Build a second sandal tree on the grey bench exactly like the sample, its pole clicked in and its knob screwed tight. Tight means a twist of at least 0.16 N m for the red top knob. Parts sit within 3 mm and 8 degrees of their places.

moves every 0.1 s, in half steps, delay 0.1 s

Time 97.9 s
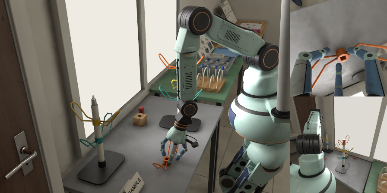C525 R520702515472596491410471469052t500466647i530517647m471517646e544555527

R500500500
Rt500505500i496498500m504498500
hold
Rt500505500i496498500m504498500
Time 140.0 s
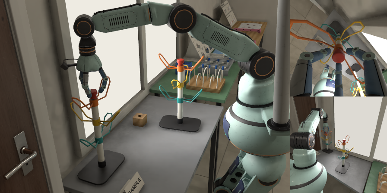C525 R444615511500600500509500600046t500469646i527516646m473516647e530551523

R500500500500392500500
R500500500500392500500
R500500500500392500500
R500500500500394500500
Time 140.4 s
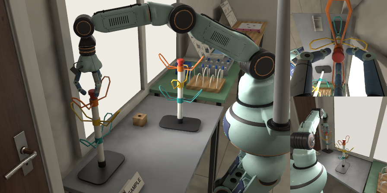C525 R444615511500600500434500575046t500469646i527516646m473516647e530551523

R500500500501392502500
R500500500501392502500
R500500500502394499500
R500500500502394499500
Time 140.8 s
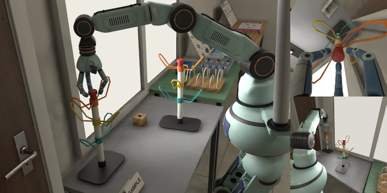C525 R444615511500600500400500503046t500469646i527516646m473516647e530551523

R500500500500392500500
R500500500500392500500
R500500500500394500500
R500500500500394500500
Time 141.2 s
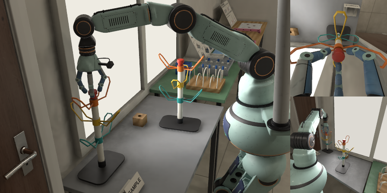C525 R444615511500600500429500430046t500469646i527516646m473516647e530551523

R500500500501392502500
R500500500501394502500
R500500500500392500500
R500500500500392500500
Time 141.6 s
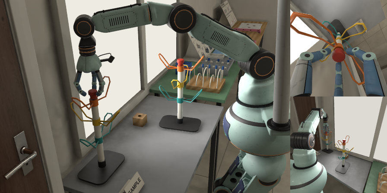C525 R444615511500600500502500400046t500469646i527516646m473516647e530551523

R500500500500392500500
R500500500501394502500
R500500500501392502500
R500498500500392500500
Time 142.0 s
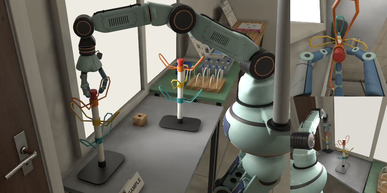C525 R444616511500600500574500433046t500469646i527516646m473516647e530551523

R500500500500418500500
R498502501501462502500
R500500500
R500498500500500500500
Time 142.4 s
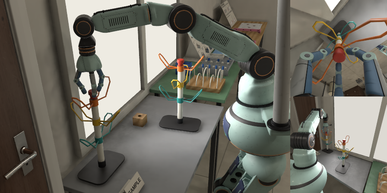C525 R444616511500600500599500485046t500469646i527516646m473516647e530551523

R500500500t500505500i496498500m505497500
hold
Rt500505500i496498500
Rt500504500i496497500m504498500
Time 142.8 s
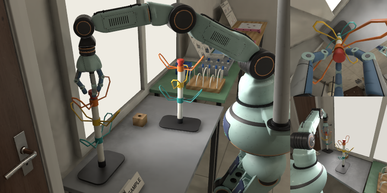C525 R444615511500600500599500485039t500473646i524514646m476514647e530551523

Rt500504499i495497498m505497498
Rt500513495i484490492m517490492
Rt500521490i474485484m527485484
Rt500515493i480488489m521488488
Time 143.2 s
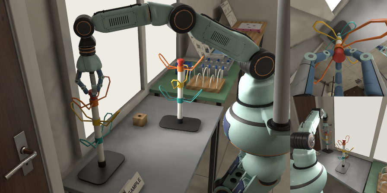C525 R444616511500600500599500485030t500478646i521512646m480511646e530551523

R500498500500524500500t500513494i481489490m519489490
R500498500500566500500t500512494i482490491m518490490
R500498500500596500500t500511495m517490491
R500498500500606500500i483491492
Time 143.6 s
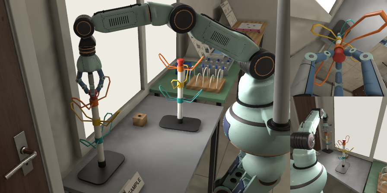C525 R444616511500600500593500462028t500479645i521511645m481511646e530551523

R500498500499608498500
R500498500499608498500m516491492
R500498500500608500500t500511495i482492492
R500498500500608500500
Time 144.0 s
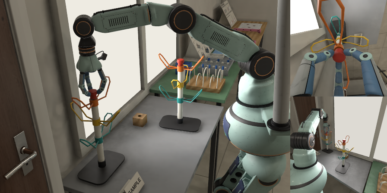C525 R444616511500600500537500407028t500479645i521511646m481511646e530552523

R500498500500608500500
R499500498500606500500
R499500498498608501500i482493492m514491493
R499498498498606501500
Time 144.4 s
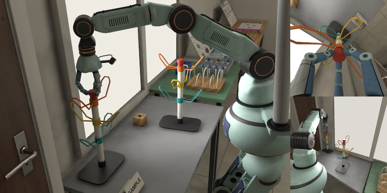C525 R444616511500600501457501410028t500478645i521510646m482511646e530552523

R499498498500606500500
R499500498500610500500
R499500498498610501500
R499498498498608501500
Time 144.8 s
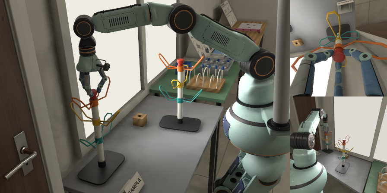C525 R444616511500600501405500469028t500478645i520510646m481510646e530551523

R499498498499606498500
R497500499499608498500
R497500499498608501500
R499500498499606503500i484494492m516493492
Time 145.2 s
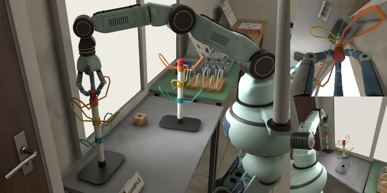C525 R444616511501600500412501548028t500478645i520511646m480510646e530552523

R499500498500606500500
R497500499500608500500t500511495
R497500499500610500500i484494493
R498500501500610500500i484493493
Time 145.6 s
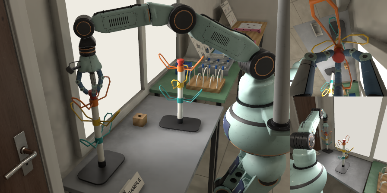C525 R444616511500600500473500596028t500478645i520511646m480510646e530551523

R498500501498608501500i484493492m517492491
R498500501498606501500
R498498501500608500500
R498498501500608500500t500511495i483492491m518491491
